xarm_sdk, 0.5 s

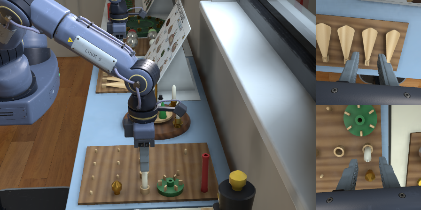R 460 -530 100, 0 0 -100, -1 -100 0, 34. L 393 185 124, 0 0 -100, 0 -100 0, 30. Base. Camera 443 -1518 743, 5 90 -44, 100 -6 -1
right.set_servo_cartesian([460.0, -530.3, 100.3, 179.9, 0.0, -0.4])
right.set_gripper_position(263)
left.set_servo_cartesian([393.4, 184.6, 124.0, -179.9, 0.1, 0.0])
left.set_gripper_position(232)
base.move(0.0, 0.0, 0.0)

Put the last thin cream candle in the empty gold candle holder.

right.set_servo_cartesian([459.4, -529.0, 69.1, 179.9, 0.0, -0.4])
base.move(0.0, -0.2, 0.0)
